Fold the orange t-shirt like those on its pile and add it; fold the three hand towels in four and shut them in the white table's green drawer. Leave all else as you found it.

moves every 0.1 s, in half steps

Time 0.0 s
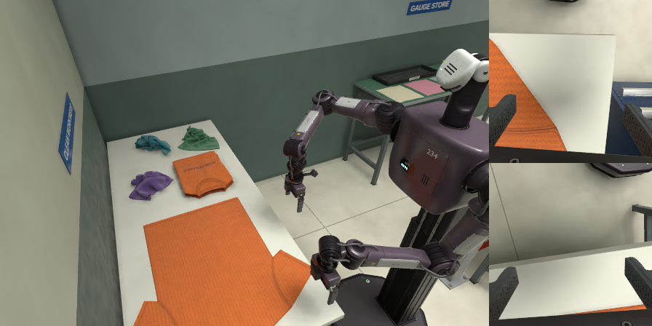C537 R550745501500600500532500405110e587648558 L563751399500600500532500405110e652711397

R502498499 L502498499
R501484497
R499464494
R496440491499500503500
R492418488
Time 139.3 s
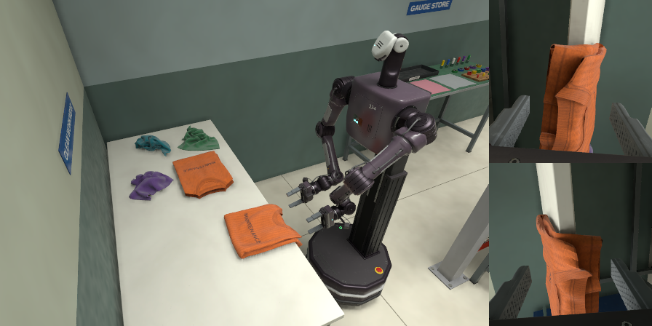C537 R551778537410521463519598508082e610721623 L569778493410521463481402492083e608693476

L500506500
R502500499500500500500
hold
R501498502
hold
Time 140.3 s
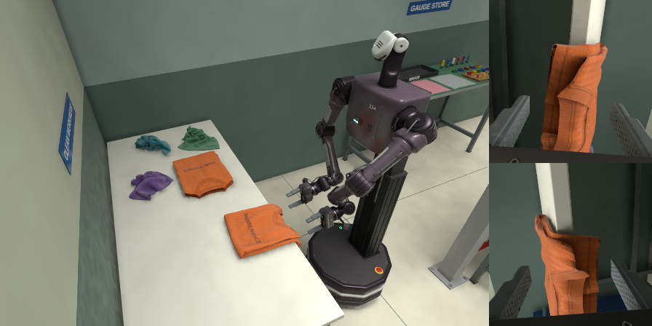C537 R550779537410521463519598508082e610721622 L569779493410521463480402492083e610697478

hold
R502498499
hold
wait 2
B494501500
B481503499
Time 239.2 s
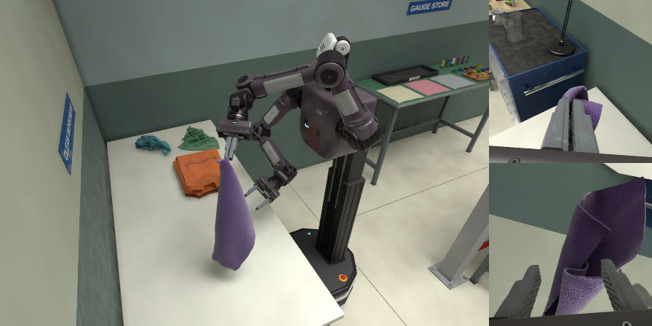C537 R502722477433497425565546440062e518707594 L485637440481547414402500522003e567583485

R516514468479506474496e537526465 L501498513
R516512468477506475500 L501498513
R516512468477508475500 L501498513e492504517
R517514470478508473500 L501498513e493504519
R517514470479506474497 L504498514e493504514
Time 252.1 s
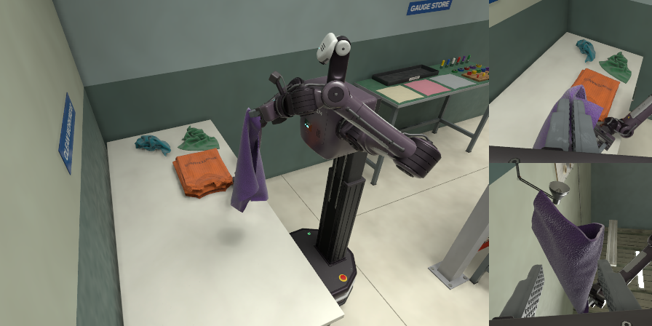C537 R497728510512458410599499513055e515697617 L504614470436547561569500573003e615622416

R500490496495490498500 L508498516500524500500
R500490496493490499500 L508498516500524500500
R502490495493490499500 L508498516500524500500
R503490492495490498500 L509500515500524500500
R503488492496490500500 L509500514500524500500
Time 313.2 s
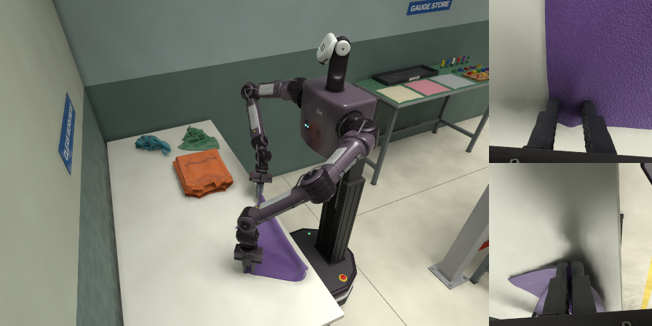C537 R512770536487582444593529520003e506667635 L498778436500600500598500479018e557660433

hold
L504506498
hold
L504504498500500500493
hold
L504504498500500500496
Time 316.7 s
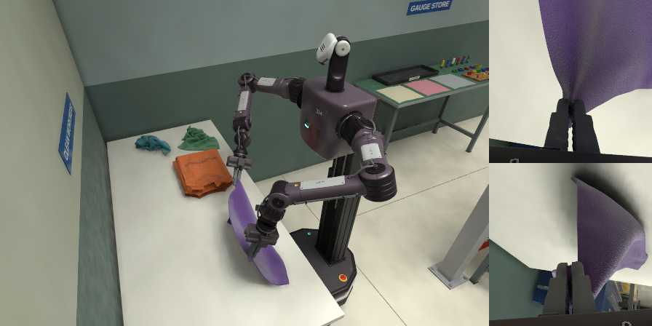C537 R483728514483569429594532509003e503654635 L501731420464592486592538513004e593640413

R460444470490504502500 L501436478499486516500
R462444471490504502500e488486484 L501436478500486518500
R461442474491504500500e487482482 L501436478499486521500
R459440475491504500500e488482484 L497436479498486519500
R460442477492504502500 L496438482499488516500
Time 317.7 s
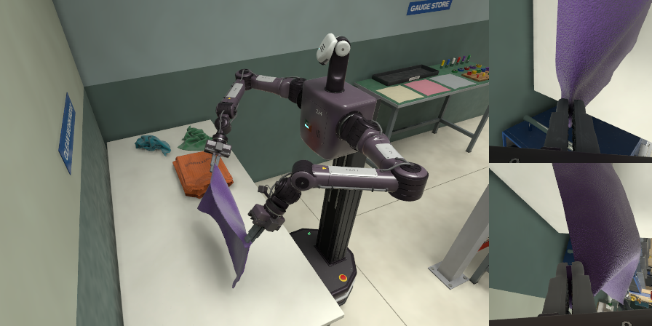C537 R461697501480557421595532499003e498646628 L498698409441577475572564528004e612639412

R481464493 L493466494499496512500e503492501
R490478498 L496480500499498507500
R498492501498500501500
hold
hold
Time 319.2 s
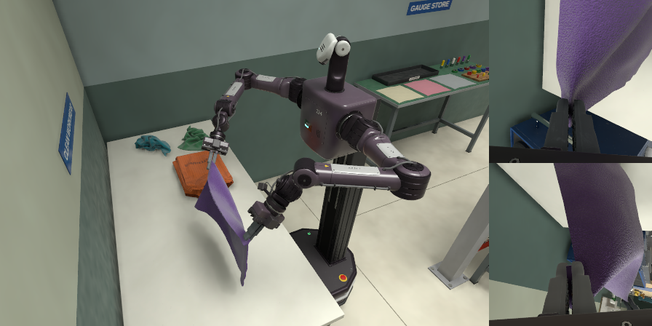C537 R459694500479556420595533498003e498645627 L497694409439575474569567529004e614638412

hold
hold
hold
hold
hold
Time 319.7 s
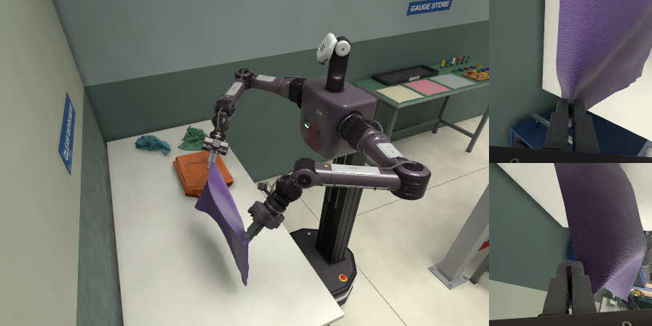C537 R459694500479556420595533498003e498645627 L497694409439575474569567529004e614638412

hold
hold
hold
hold
hold
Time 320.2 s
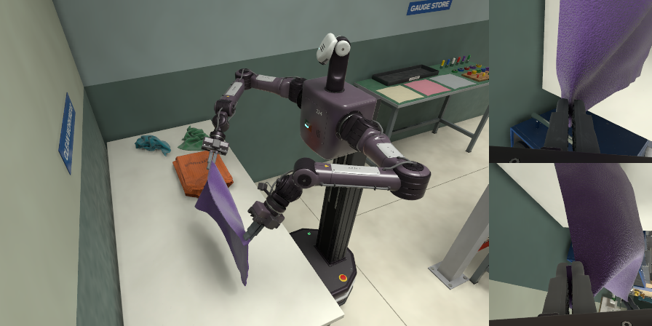C537 R459694500479556420595533498003e498645627 L497694409439575474569567529004e614638412

hold
hold
hold
hold
hold
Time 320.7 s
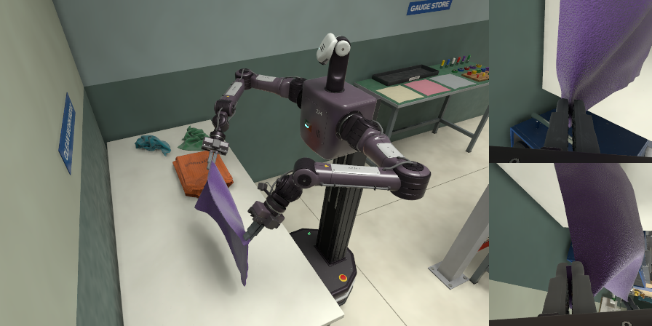C537 R459694500479556420595533498003e498645627 L497694409439575474569567529004e614638412

hold
hold
hold
hold
hold
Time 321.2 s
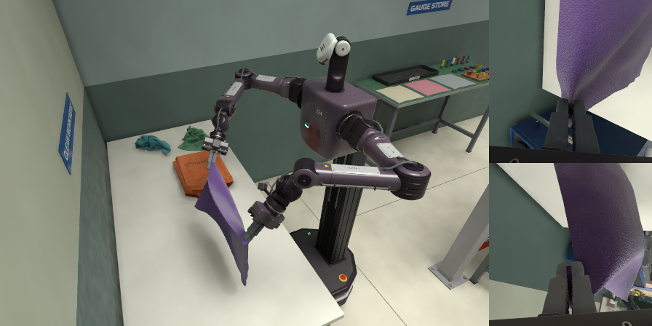C537 R459694500479556420595533498003e498645627 L497694409439575474569567529004e614638412

hold
hold
hold
hold
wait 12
R502498504504502503500
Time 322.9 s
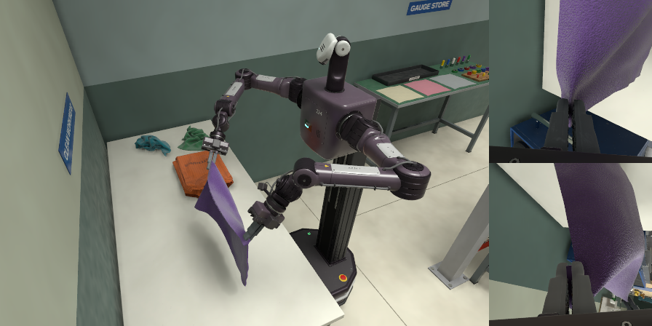C537 R459694500479556420595533498003e498645627 L497694409439575474569567529004e614638412

R502500504510502507500
R502500504518502509500 L501498502
R502502504524502513500
R500500504525502515500e487470467
R500502504525502515500
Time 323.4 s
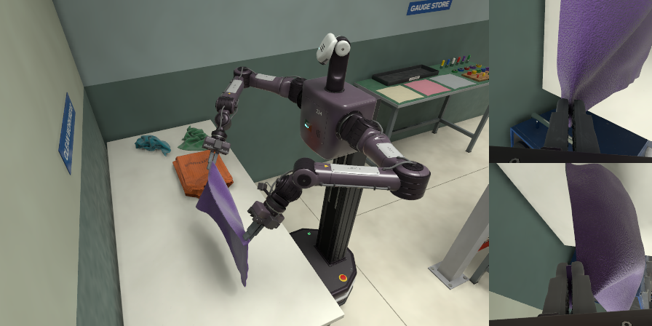C537 R459694500472566430591541503003e496640622 L497695409439575474569567529004e613638412

R500500504523502516500
R501500506525502515500
R501500506525502515500
R500498504525502515500
R502500504524502513500
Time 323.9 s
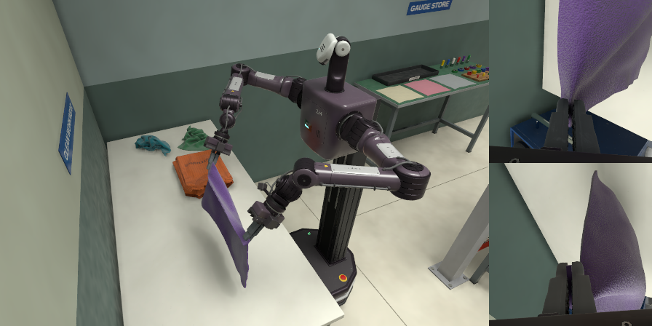C537 R458695501462576447585552513003e493633612 L497694409439575474569567529004e613638412

R501500506525502515500
R501500506523502516500e496470449
R501498506525502515500
R501496506525502515500
R501498506524502513500
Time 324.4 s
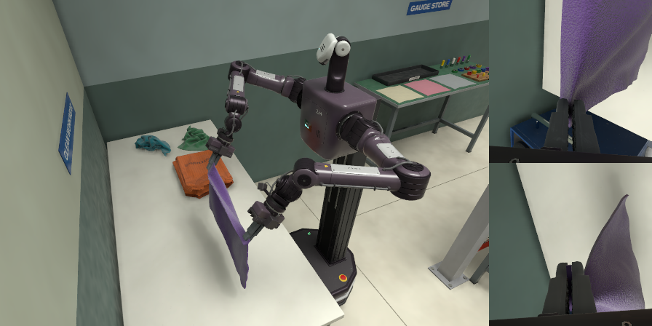C537 R458695502451580464578558523003e492626599 L497694409439575474569567529004e613638412

R499498507525502515500 L502498504
R499498507523502516500
R501498506519502511500e507480453
R501498506515500508500
Re507486477
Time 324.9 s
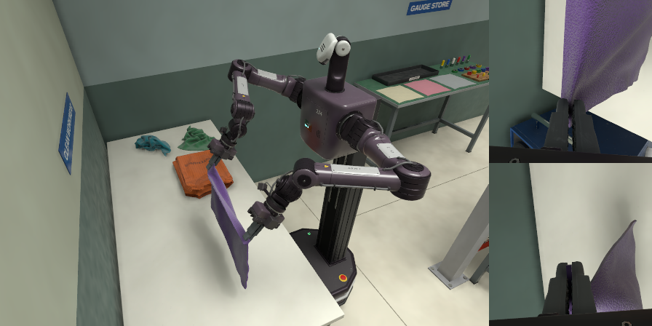C537 R458695502441579481572561533003e493621586 L497695409439575474569567529004e613638412

R503498505
hold
hold
hold
hold
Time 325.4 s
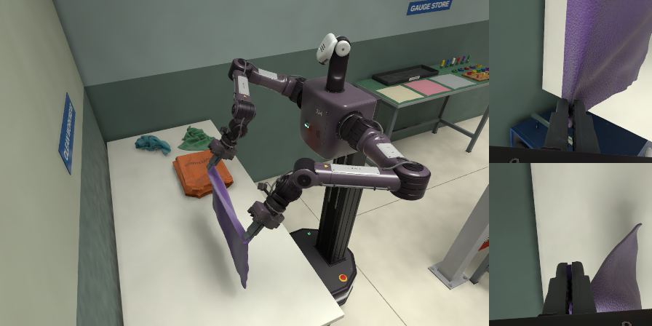C537 R458695503441578482571561535003e494619586 L497695409439575474569567528004e613638412

hold
hold
hold
hold
hold
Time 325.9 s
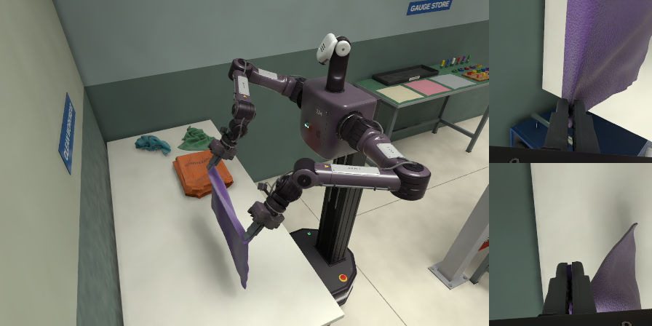C537 R458695503441579482571561535003e494619586 L497695409439575474569567529004e613638412

hold
hold
hold
R491508500 L491500500
R481520493502500499500 L480506494
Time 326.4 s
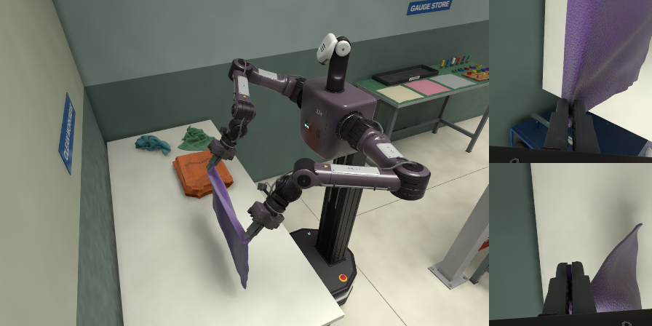C537 R458695503441578482571561535003e494620585 L497695408439575474569567529004e612638412

R473536490 L472518491501500497500
R468548488502500499500 L468526488503500496500
R474556492501500497500 L474532492503498496500
R485558496 L485538496503498496500
R496560502501500497500 L498542501502500495500
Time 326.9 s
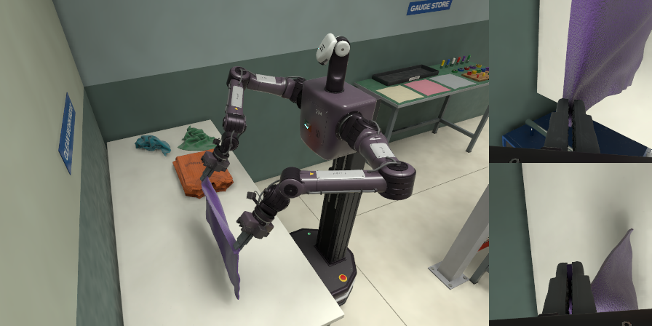C537 R450709499442580484572559536003e492628581 L489703405442578476571563531004e603637412

R507562506 L509544505502500495500
R521556512501500497500e496524491 L526548512504500494500
R534550517503500496500 L539548517503500492500
R542542520503500496500 L548542522503500492500
R548538522502500495500 L550540523503500492500
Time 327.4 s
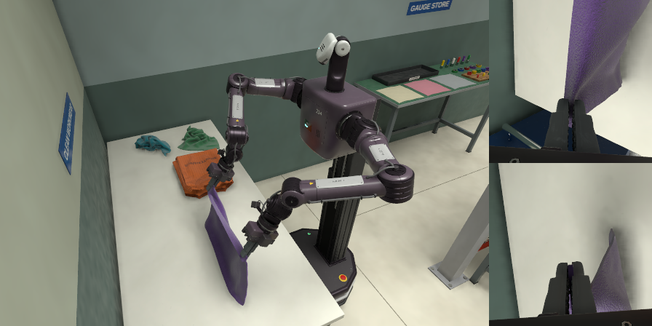C537 R455723501445582485574557536003e490634579 L494715408446581478575558531004e605640412

R547534524 L551538525504500494500
R547534524501500497500 L551536525502498495500
R546532523503500496500 L551538525502498495500
R546534523503500496500e500512496 L553538524504500494500
R547536520e500514491 L553538524504500494500
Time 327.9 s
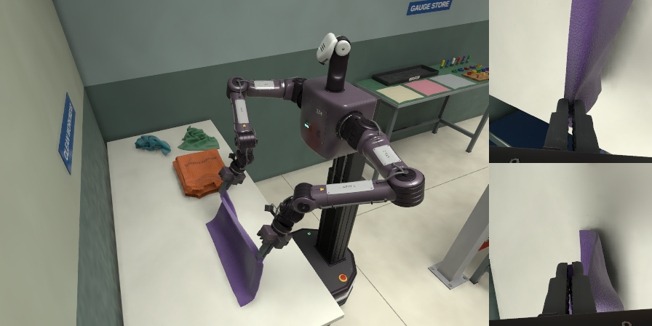C537 R469734507448584486576553537003e490639580 L510727414452585480578552533004e613644412

R547534520501500497500e499520494 L552538522502500495500
R548534522e500522496 L550538523502500495500
R546534523501500497500e499518489 L551538525502500495500
R546534523 L551536525502500495500
R546534523501500497500 L553536524
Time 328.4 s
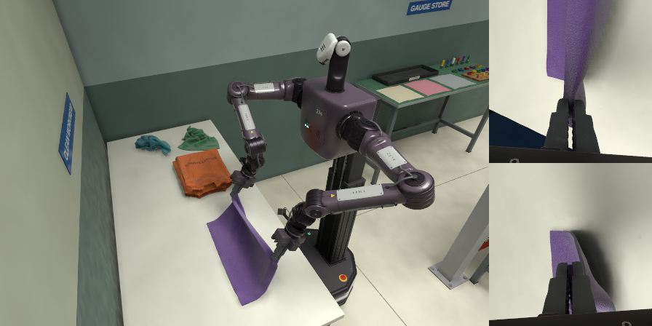C537 R481744512449585487577552537003e490644578 L524738420456588482581548534004e622647413

R548532522 L553534524501500497500
R548532522502500499500 L553534524502500495500
R548532522502500499500 L553534524
R548530522501500497500 L552534522501498497500
R548530522501500497500 L553534524501500497500
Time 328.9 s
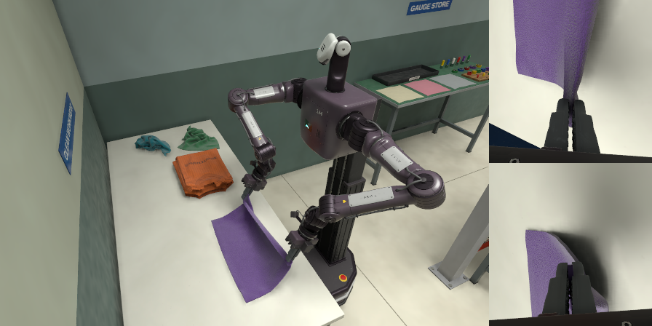C537 R494753518450586487578551537003e490651575 L538748426458589483582545535004e631650415

R546530523e506522480 L551532525501500497500
R538524520 L542526520503500496500
R528514513502500499500 L531518514
R515508508 L517508508
L506502504499500498500
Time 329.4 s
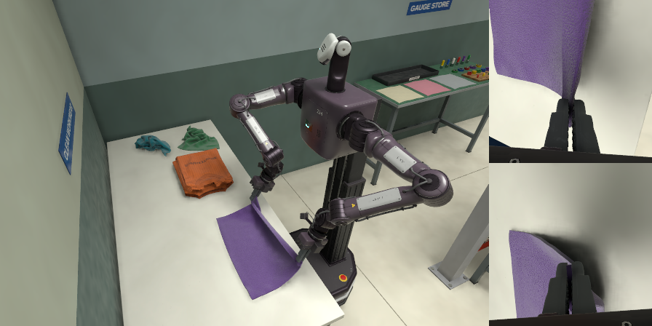C537 R503759521451586488578550538003e491656571 L548755430460590484583543535004e636650417

hold
hold
hold
hold
R494492501502500495500 L493490499502500495500
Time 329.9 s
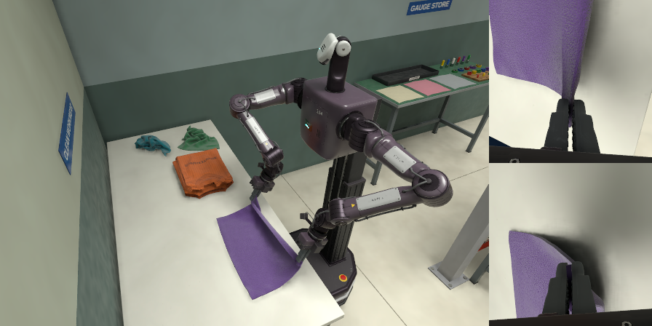C537 R503759521451587488578549538003e491656571 L548755430461591484583542535004e636650417

R486484498504502489500 L482482495503500492500
R475478494505502482500 L468476488506500489500
R467476491506502475500 L459474484506500484500
R461478487507502472500 L454476482507500481500
R458484486509502472500 L450482479507500481500e414494485
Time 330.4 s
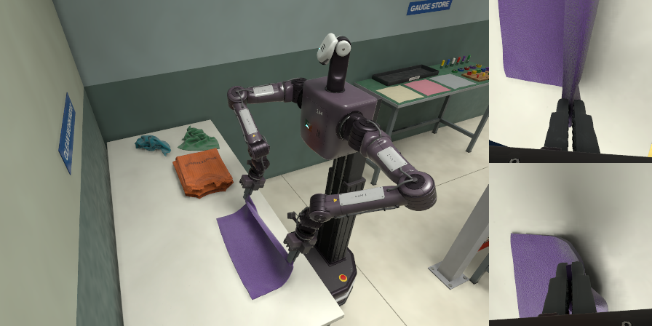C537 R494753518469595494587530539003e489650580 L537749425472596489588530537004e622649413

R458492486509502472500 L449490480507500481500e411498489
R458498486507502472500 L451500481507500481500
R457508485504502476500 L454512482506500484500
R458522486503502479500 L454522482503500488500
R461530487503500483500 L457532485502500490500
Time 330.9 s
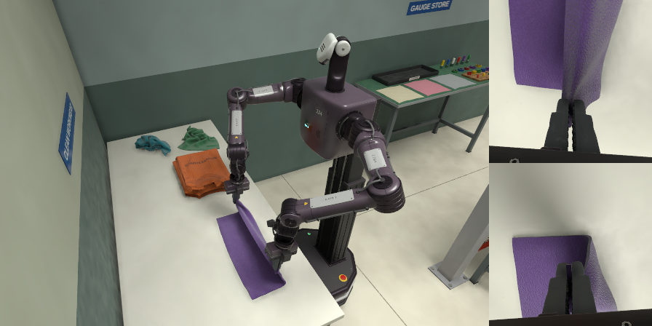C537 R482756513492600500592507538003e489651579 L523752420487599494591514538004e600649412

R463532487503500483500e509522463 L462538485503500492500
R466536489503500483500e512522455 L465542486504500489500
R466536489503500483500 L467544487504500489500
R469538490504502485500 L465542487503500492500
R470538492505502487500 L467544487503500492500
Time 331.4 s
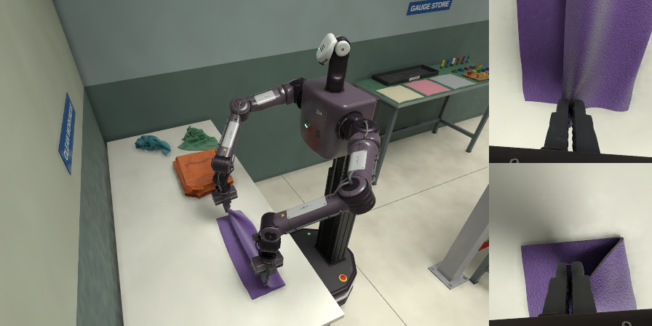C537 R473766510507600503592492538003e493658567 L514763416495600498592506538004e581655417

R470538492504500489500 L468544488501500493500
R472540493504500489500 L471544489502500495500
R482536500505502491500 L479536492500500496500
R490518498503500496500e562548434 L489526494500500496500
R496502497e537524465 L497512499
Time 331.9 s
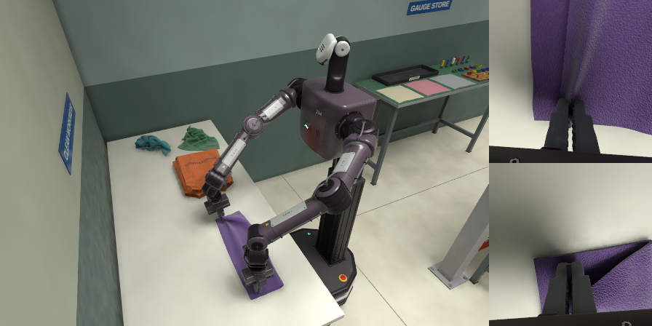C537 R466775507516598507591482538003e506671548 L506775412501600500592499538004e567662425

R502496504e516510486
Re506506495
hold
hold
hold
R486498502495500509500 L488498497
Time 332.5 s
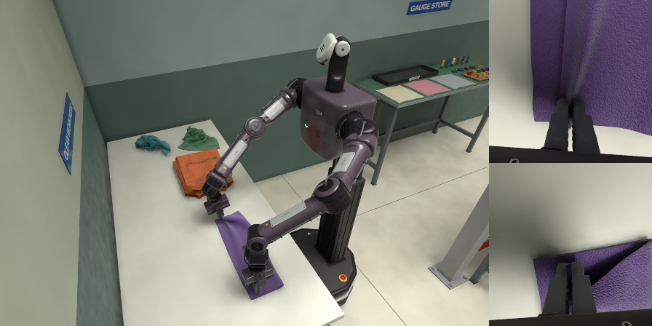C537 R466775506516598507591483538003e508672546 L506775412500600500592500538004e567663425

R469498499492500517500 L474498492500500500500
R475498503 L480496496
L494496501
R506496504499500503500
hold
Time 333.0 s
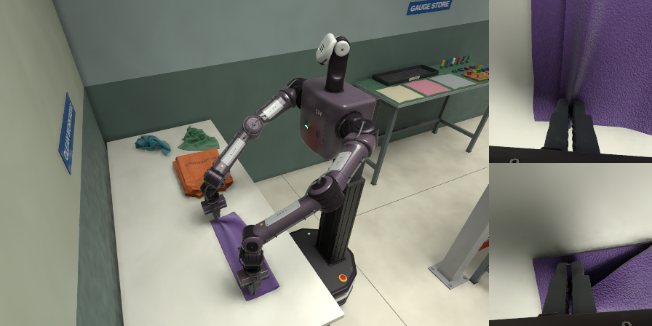C537 R461775505508600503592491538003e506671549 L502775411500600500592500538004e563664428

hold
L504498503500500500500
L504498503
R506498508500500500537 L504498503500500500536
hold
hold
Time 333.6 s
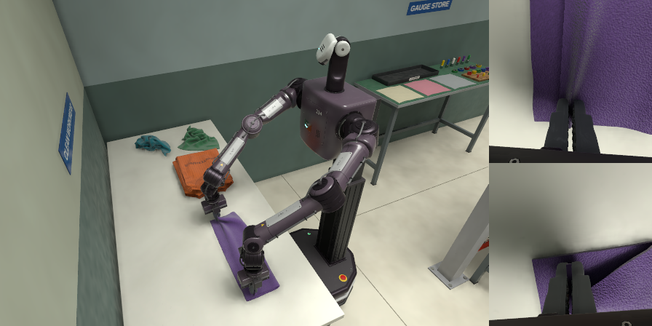C537 R461775505508600503592491538003e505671549 L502775411500600500592500538004e563664428

hold
hold
hold
hold
hold
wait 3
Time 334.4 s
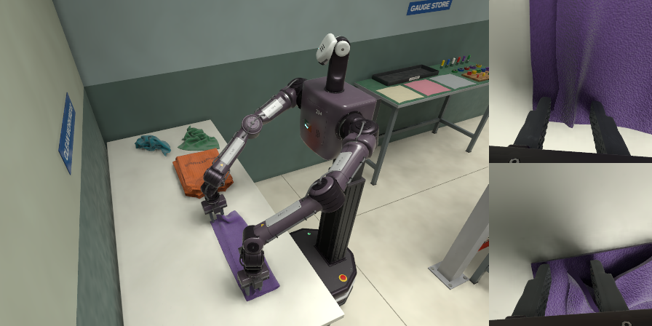C537 R461776505508600503592491538040e505671549 L502775411500600500592500538040e563664428

R504482509499500503500 L501478502
R502462510496500506500 L501460502500498500500
R498446514495500509500 L502450504500492500500
R500444513496500511500 L503450507500486500500
R507452514496500511500 L505458511500478500500
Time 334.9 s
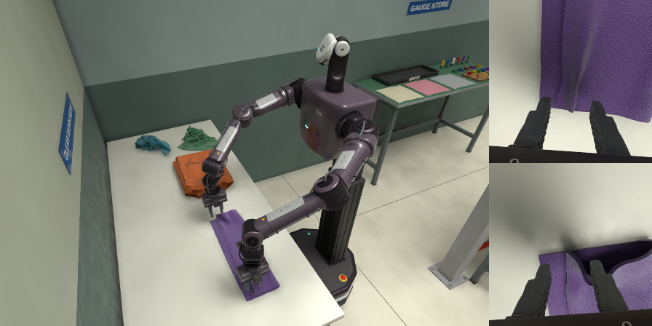C537 R460766507502600501592498538040e495661563 L502766411500600500590500543040e566659425

R512462516494500511500 L505468515500470500500
R514466520494500511500 L502474523500466500500
R518464525494500511500 L501472530500466500500
R523460531494500511500 L502468537500466500500
R528456536494500511500 L502466541500466500500
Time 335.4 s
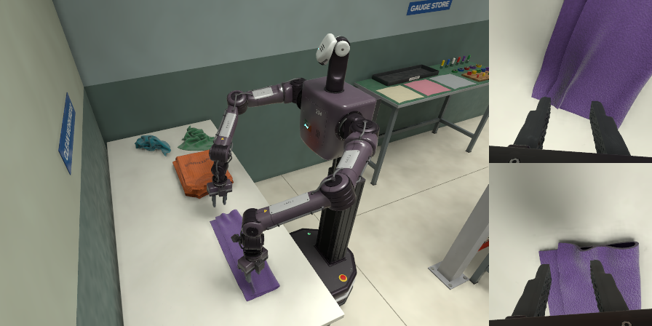C537 R464756513490599495592511538040e489653580 L502758417500600500572500569040e570656422

R530452537496500511500e493468552 L504466547500466500500
R534452539496500511500 L503466549500466500500
R535450541494500511500 L501464550500466500500
R536452543494500511500 L502464552500466500500
R529458537497500508500 L503470545500472500500
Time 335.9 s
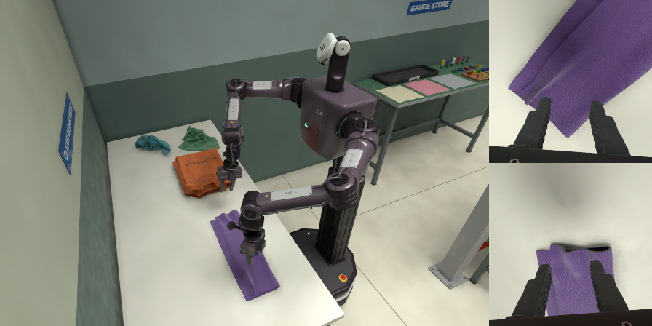C537 R473742523479597490590523537040e489645598 L502749430499600500546501589040e572654421

R521470526498500505500 L504478531499480498500
R510484513 L501488515
L500496504502498499500
hold
hold
